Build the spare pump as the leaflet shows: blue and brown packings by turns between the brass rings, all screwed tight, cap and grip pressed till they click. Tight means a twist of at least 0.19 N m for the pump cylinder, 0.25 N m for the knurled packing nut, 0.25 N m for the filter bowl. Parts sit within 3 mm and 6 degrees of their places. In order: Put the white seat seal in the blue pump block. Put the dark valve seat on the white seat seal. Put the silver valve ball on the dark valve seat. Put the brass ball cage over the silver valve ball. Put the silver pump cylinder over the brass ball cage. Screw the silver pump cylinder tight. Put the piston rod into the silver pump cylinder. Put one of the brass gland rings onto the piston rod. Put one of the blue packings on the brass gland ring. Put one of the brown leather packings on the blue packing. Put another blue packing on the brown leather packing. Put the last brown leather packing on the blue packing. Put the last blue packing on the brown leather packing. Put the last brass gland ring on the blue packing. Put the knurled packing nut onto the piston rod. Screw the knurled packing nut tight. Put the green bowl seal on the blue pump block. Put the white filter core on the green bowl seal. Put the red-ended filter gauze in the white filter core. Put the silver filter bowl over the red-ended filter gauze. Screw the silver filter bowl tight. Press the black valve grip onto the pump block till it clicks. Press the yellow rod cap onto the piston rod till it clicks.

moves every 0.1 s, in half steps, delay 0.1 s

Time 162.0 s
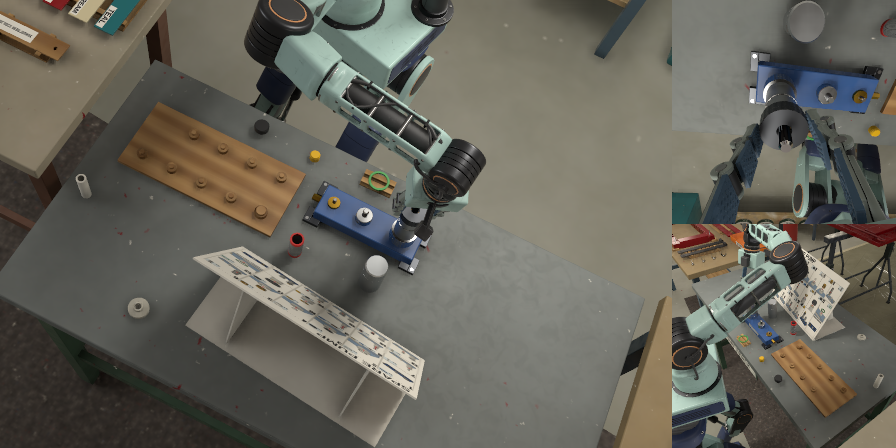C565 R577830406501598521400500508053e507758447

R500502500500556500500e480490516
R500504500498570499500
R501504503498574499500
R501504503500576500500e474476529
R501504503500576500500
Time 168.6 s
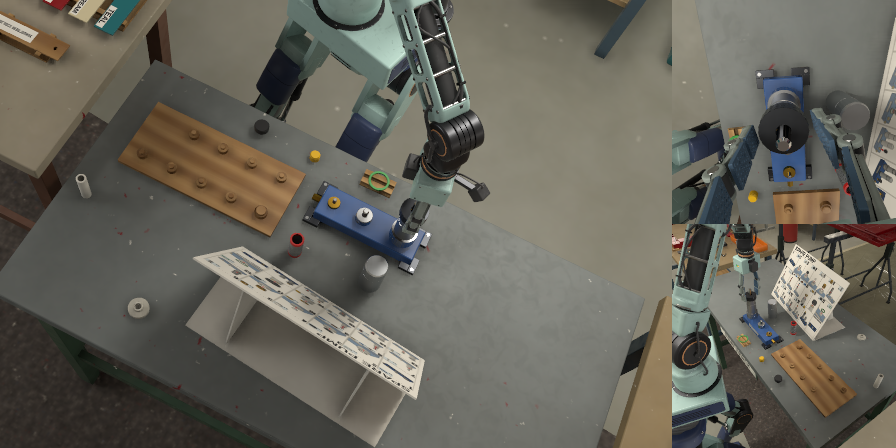C565 R576831406500600500484500401064e540715473

R498500499500382500500
R500500500501384498500e464516487
R500500500503384499500
R500500500503384499500
R503500499500384500500e461520483
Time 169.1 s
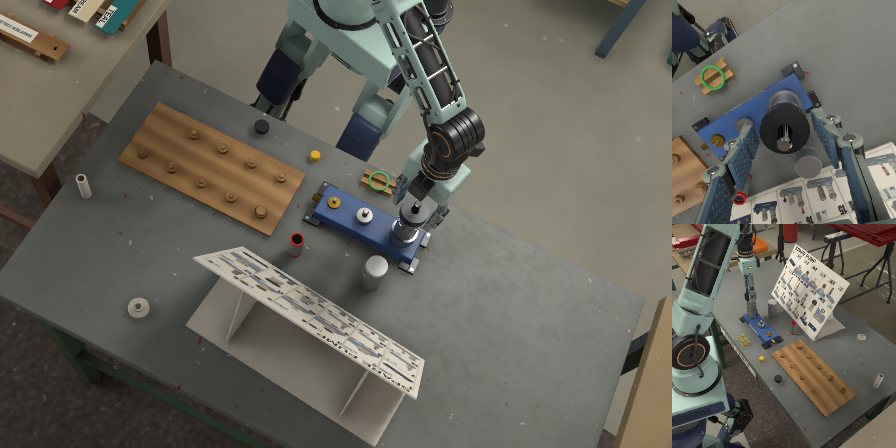C565 R576831407500600500581500442064e531719470

R500500500501382498500
R498500499503382499500
R501500498501382498500
R502500501500384500500e461532483
R499502502500384500500
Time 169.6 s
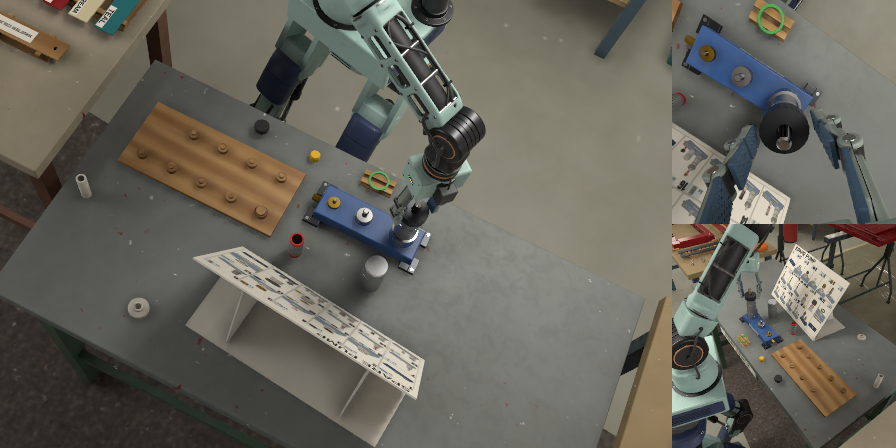C565 R577831406500600500588500547064e521725465

R500502500503384499500
R501500498502384501500e466536479
R501500498500386500500
R500500500500396500500
R499500502502416501480e480530487
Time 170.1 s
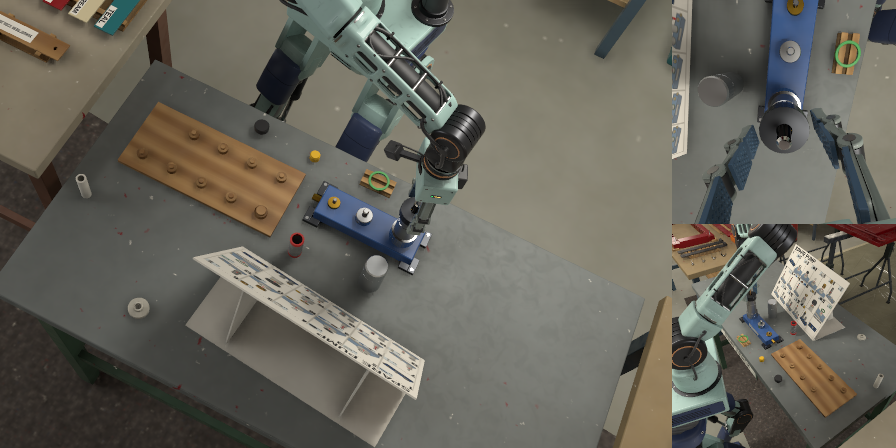C565 R577831406500600500498500600064e511735460

R500500500502450501500
R498502499500482500500
R502500501
hold
hold
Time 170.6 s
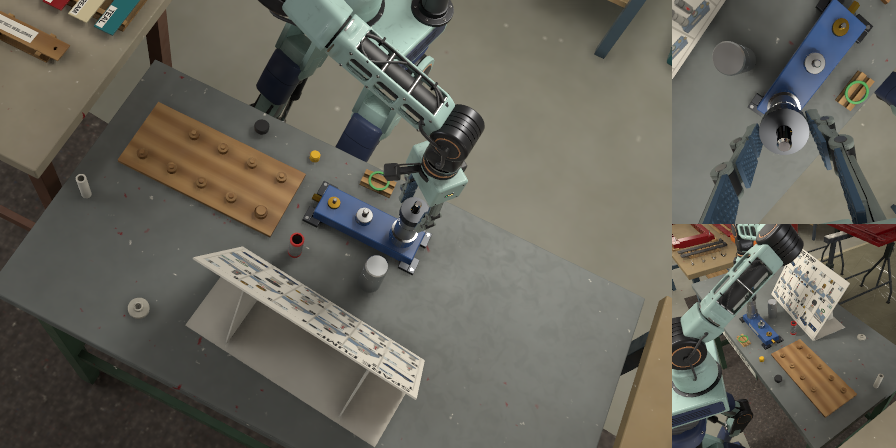C565 R576831407500600500458500591053e508739458

R502500501500508500500
R502500501500538500500
R502500501500574500500
R502502501498600499500e523470515
R502502501497612501500
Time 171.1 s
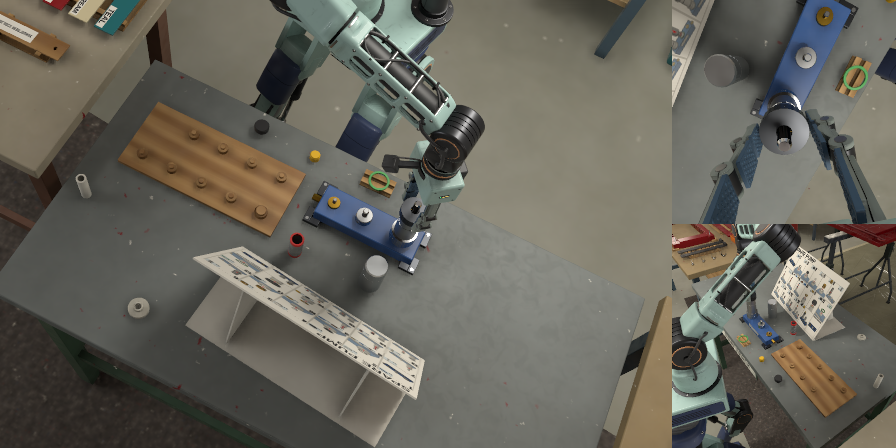C565 R576831407500600500486500599053e511736459

R502502501497616501500
R500502500497616501500e533464519
R501502498497616501500
R501502498499616502500
R500502500499618502500e539472517
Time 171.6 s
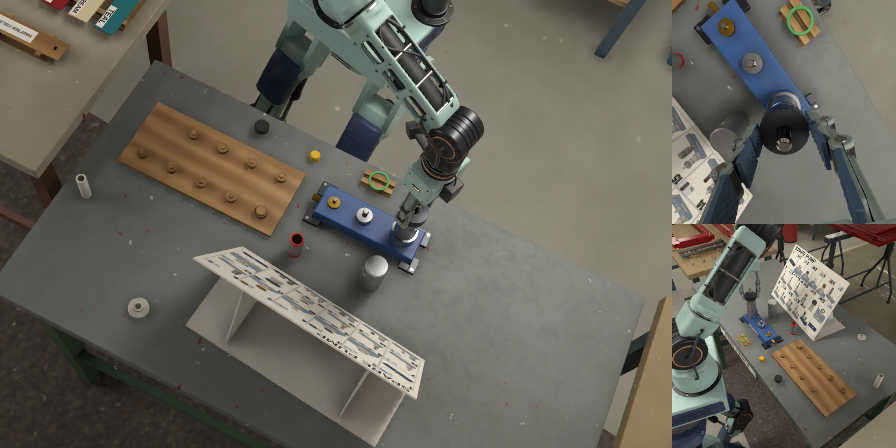C565 R576831407501600501581499559053e519727464

R500502500498618503500
R500502500498616503500
R500502500498618503500e540480515
R498502499500616504500
R498502499501616503500
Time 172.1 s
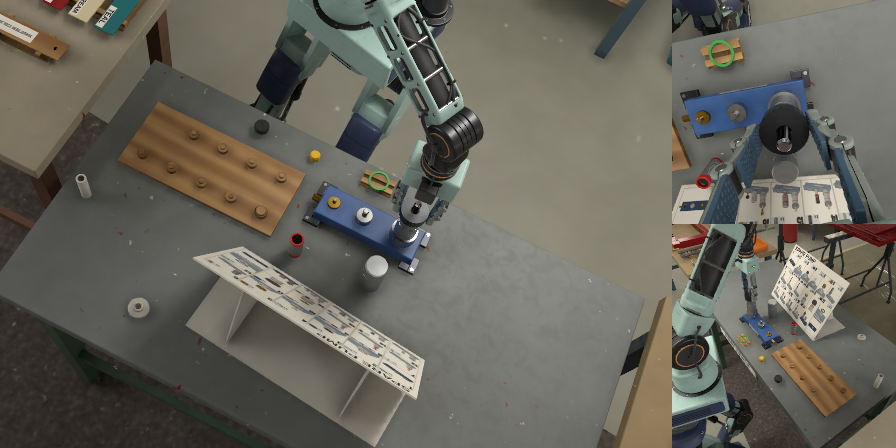C565 R577831407501600500589499454053e529720469

R498502499501616503500
R498502499500616504500e533490507
R498502499500618504500
R497502501501616503500
R497502501502604501500
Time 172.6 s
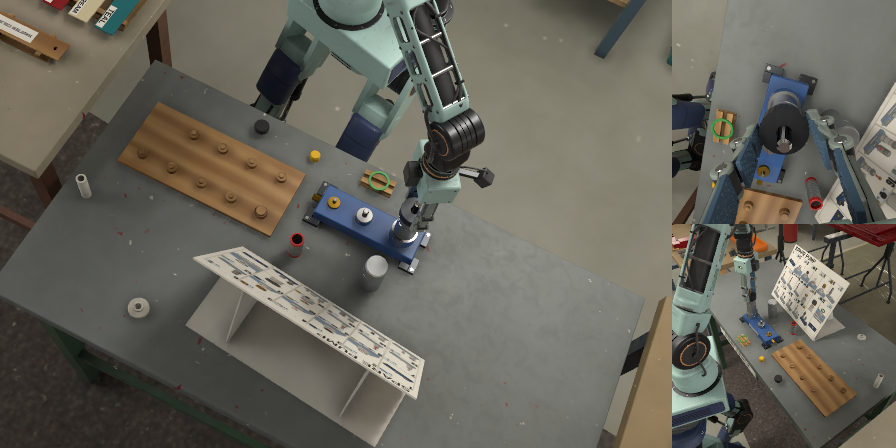C565 R577831406500600500487500401053e540715473

R497502501502588501500
R497502501502552501500
R497502501502520501500
hold
hold
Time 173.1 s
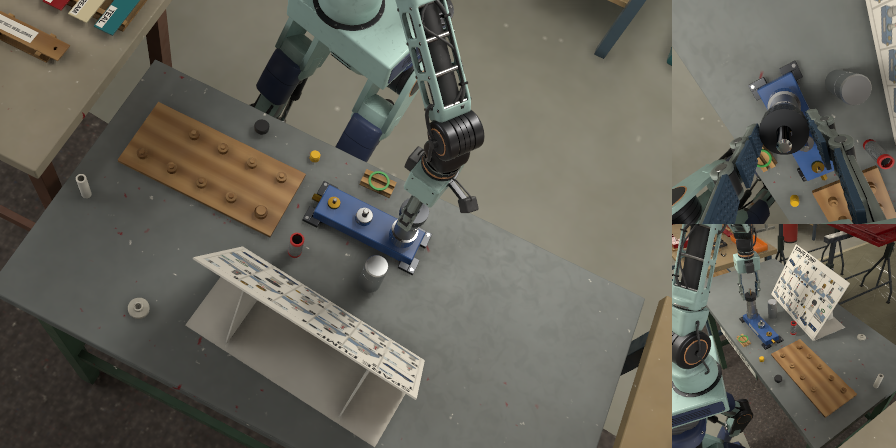C565 R577831406500600500439500421053e544714474

R499502502500498500514
R500502500500492500511
R500502500502462501500
R501500498502428501500e478506490
R500500500500404500500
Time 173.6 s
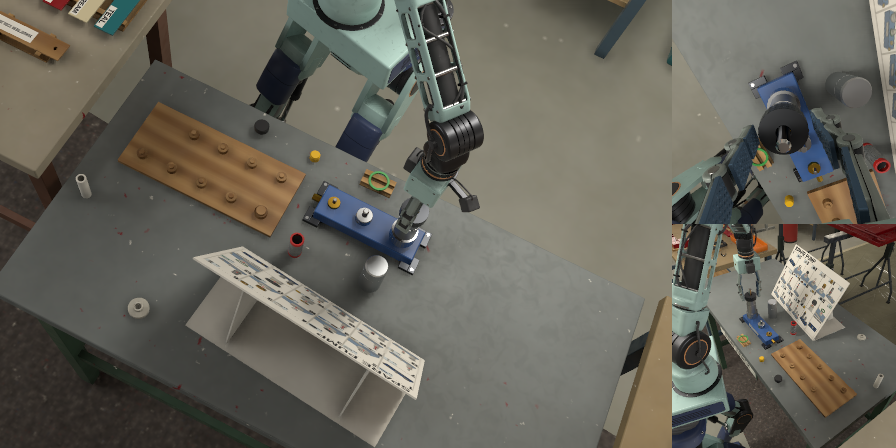C565 R577831406500600500455500411064e541715473

R499500502501390498500
R502500501501384498500
R500500500501384498500e464514487
R500500500501382498500
R498500499500382500500
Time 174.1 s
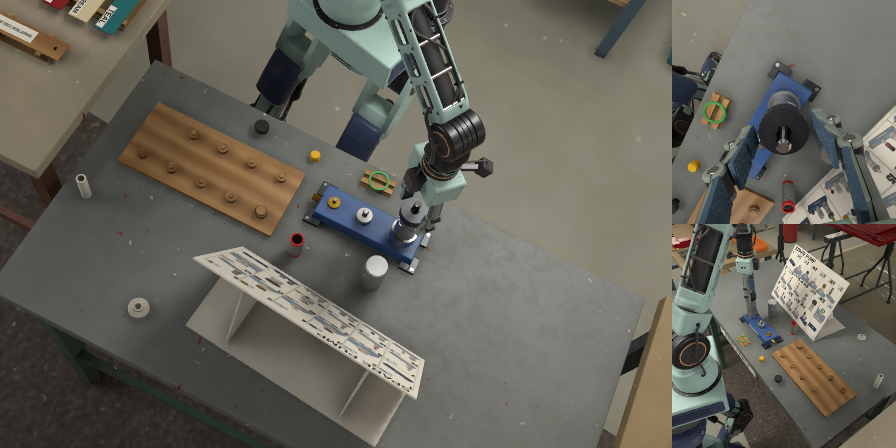C565 R577831406500600500545500411064e535717471

R500500500502384501500e465518485
R502500501503384499500
R498500499503382499500
R500500500501382498500e461526483
R502500501501384498500
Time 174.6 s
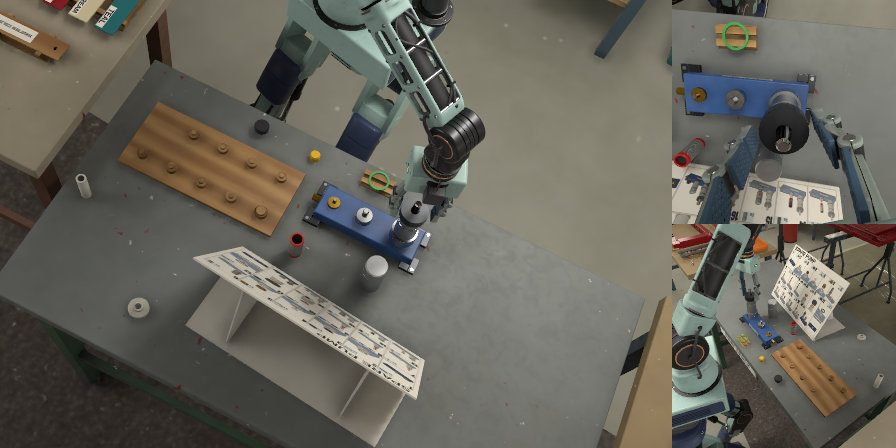C565 R576831406500600500600500501064e525722467

R500502500500384500500e461530480
R500500500500384500500
R498500499502384501500
R500500500502384501500e466540479
R500500500503386499500
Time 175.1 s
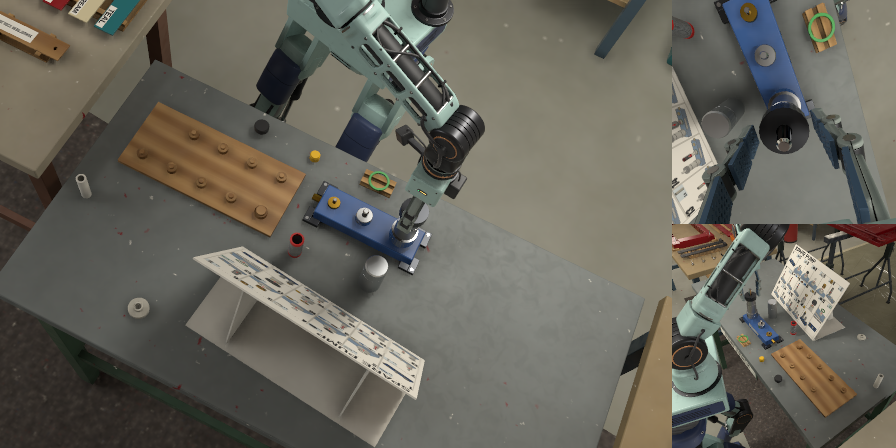C565 R577831407500600500533500594064e513733461

R500502500501398498500
R500500500500416500480
R500500500500450500500
R500500500500482500500
hold
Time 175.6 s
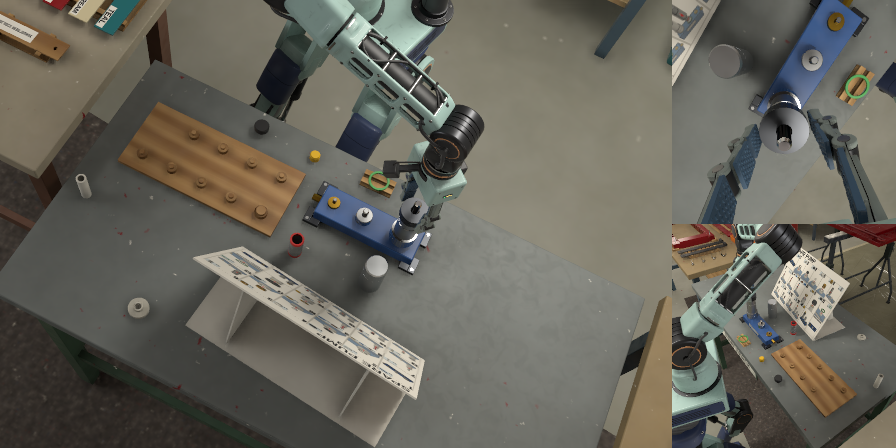C565 R577831407500600500462500592053e509738458

R500502500500508500500
R500502500500540500500e508492502
R500502500499574502500
R500502500499598502500e524470514
R500502500499610502500
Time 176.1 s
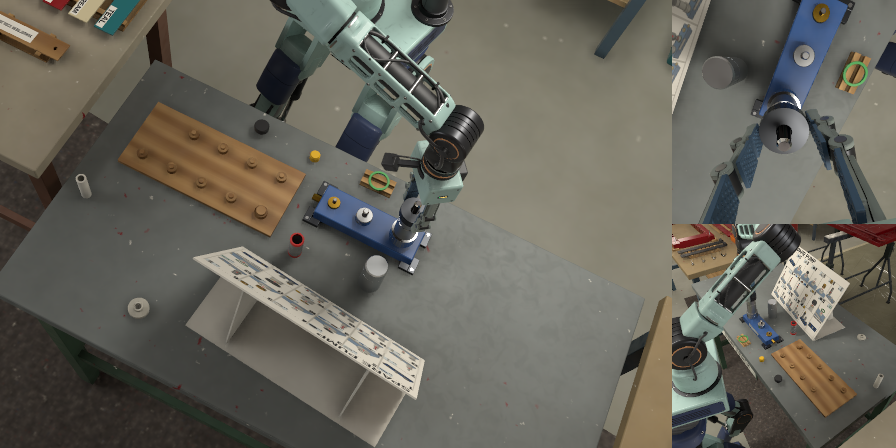C565 R577831407500600500498500600053e512734460

R500502500497616501500
R500502500497618501500e535464520
R500502500497618501500
R500502500499616502500
R500502500498616503500e540472515
